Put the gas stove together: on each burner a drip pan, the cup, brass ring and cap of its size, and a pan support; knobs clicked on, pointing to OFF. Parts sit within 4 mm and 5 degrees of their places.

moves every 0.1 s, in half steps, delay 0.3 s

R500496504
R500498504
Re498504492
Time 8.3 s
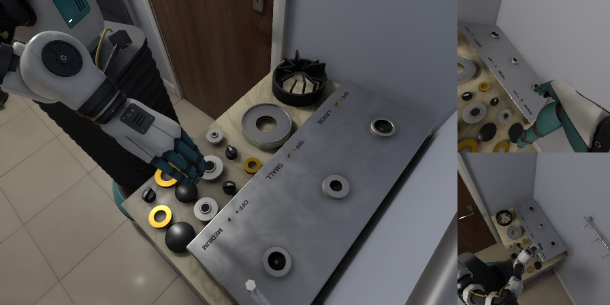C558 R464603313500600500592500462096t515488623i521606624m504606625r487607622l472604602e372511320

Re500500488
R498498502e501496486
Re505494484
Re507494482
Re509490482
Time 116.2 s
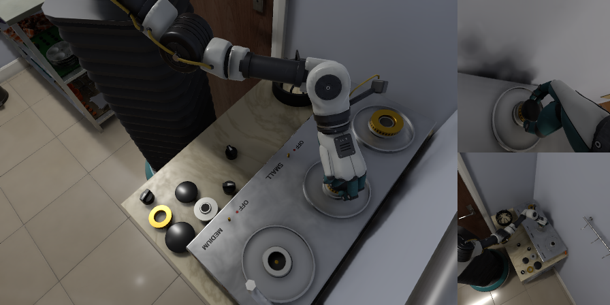C558 R547640315501600498528498404043t514517624i524576626m506576626r490543556l478542551e468590378

hold
Rt501511498i499494499m500495499
R498492502t500503500i500498500m500499500
R498472502t500499500i500501500m500501500
R494454502500500500500t500497500i500504500m500504500
R472456501500504500500t500495500i500506500m500506500
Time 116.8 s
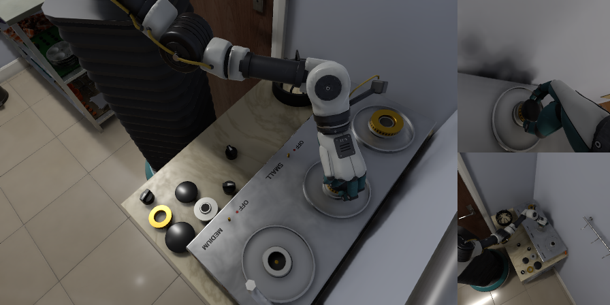C558 R547640315501600498528498404044t515517624i524576625m506576625r490543556l478542551e468590378

R444474500500508500500t500483500i500517500m500518500r500500503l500500503
R412488499500512500500t500485500i500514500m500515500r500499504l500499504
R392494500500516500500t500490500r500498507l501497506
R380502502500520500500l500498503
R378506504500522500500r500500503l500500502
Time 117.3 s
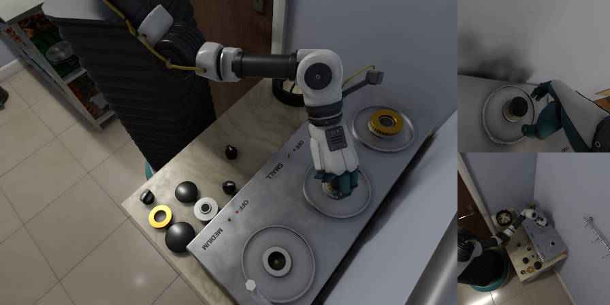C558 R537632315501600498523498403075t515502624i524592625m506592626r490542559l478542553e460597377

R380512508500522502500r500500502l500500502
R380516510502524502500r500500502
R380520512502524502500
R382524512500526502500r500499501l501500501
R384534512500526502500r500499501
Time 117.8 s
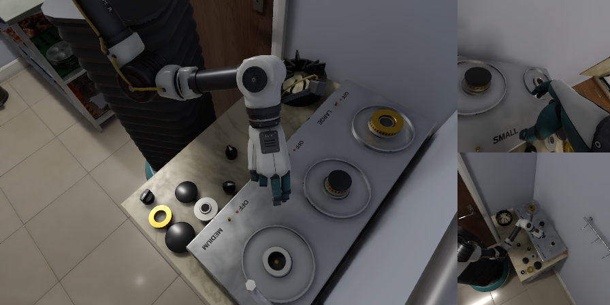C558 R506635316501600498504498400080t515499624i524594625m506595625r490541565l478540558e434609374

R388542508500524500500
R400554498502522500500l500499501
R415562483502520502500
R445558470500512502500
R473546465
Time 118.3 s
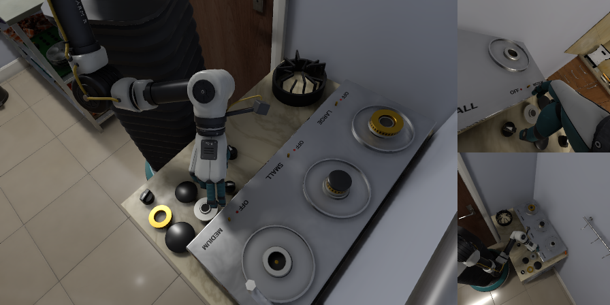C558 R477645317500600498483499402080t515499624i524594625m506595625r490540566l479539559e406611370

R491524476
hold
R502498502
hold
hold
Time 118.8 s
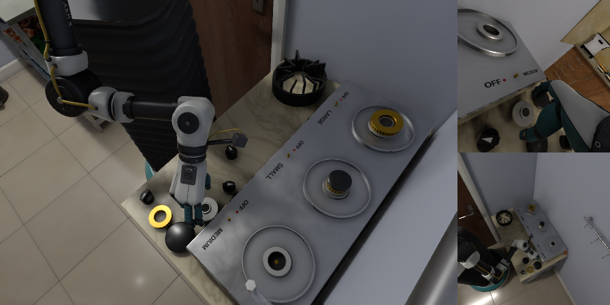C558 R469656311500600499478499403080t515499624i524594625m506595625r490540566l478539560e399608366

hold
hold
R504498500
hold
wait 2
R500518504500502500500t500505500i500494500m500495500
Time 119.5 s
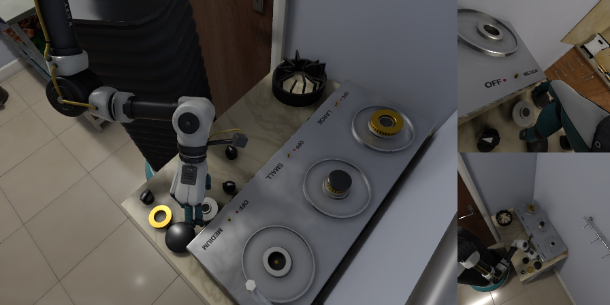C558 R469656311500600499478499403080t515499624i524594625m506595625r490540566l478539560e399608366

R498538504
R500540504t500505500i500494500m500495500
R500528502t500502500i500499500m500500499
R502514502t500505500i500497500m500498499r500500499l500500499
Rt500503500i500499500m500497500r500501500
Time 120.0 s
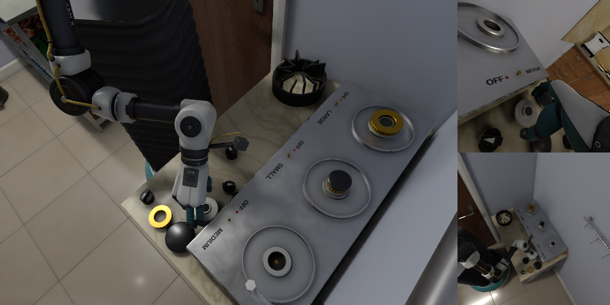C558 R469662311499600499477499403070t515503624i524588625m506590625r490540566l478539560e401610369

Rt500505500i500497500
Rt501500500i500501500r500500501l501500500
Rt500499500
Rt500504500i500494500m500495500
Ri500494500
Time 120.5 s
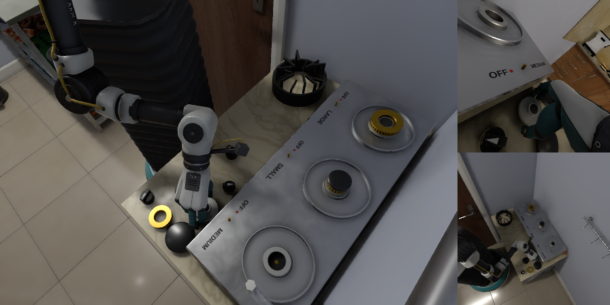C558 R469664311500600499477499403063t515508624i524586625m506587625r490540566l479539559e401610370

Ri500495500m500495500
Rt500499500i500501500m500495500
Rt500505500i500497500m500498500r500500499
Rt501511499i499495500m500497499r500500497l500501498
Rt501517499i499492500m500495499l500500497
Rm500494499r500500497l501500497
R500490502i499491499m500492498r500500497l501500498
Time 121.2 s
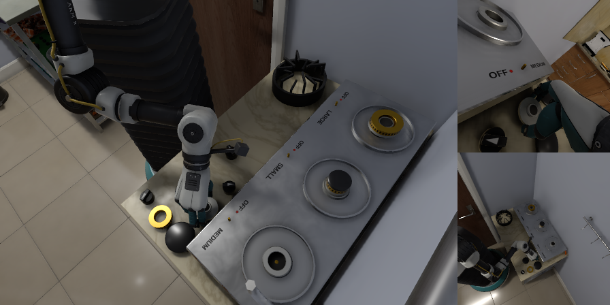C558 R469664311500600499477499403057t515510624i524582625m506582625r490540565l479539559e401610370

R500474502r500500497l501501498
R500452502t500515498m500492499r500500497l500500498
R498434506500502500500
R510418500500500500500m500493499r500500497l500500498
R533406483500494500500
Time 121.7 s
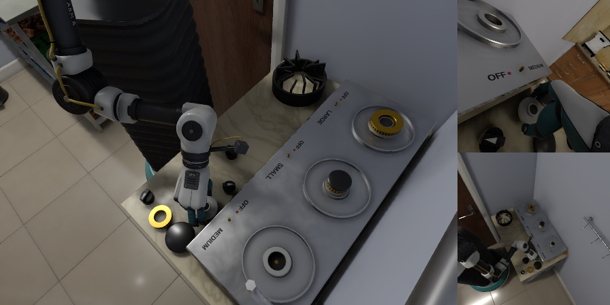C558 R469660311500600498477498403055t515511625i524581625m506581625r491540561l479540555e400609368

R563412458500488500500
R584432437500486500500t502516499r499501498l500501499
R593456423500484502500
R597474416498482500500
R595490415498480500500r500502499l500501499
